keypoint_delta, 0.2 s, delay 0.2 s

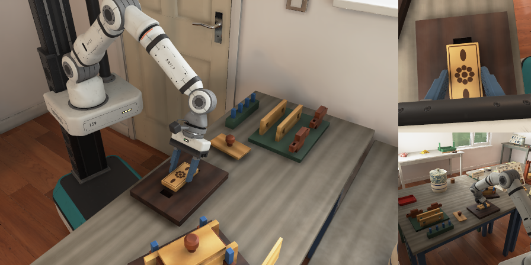R -52 671 728, -28 88 -38, -80 0 61, 54. Base. Camera 723, 0 58 81, 100 0 0

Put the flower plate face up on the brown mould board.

R500513500493501505508501494
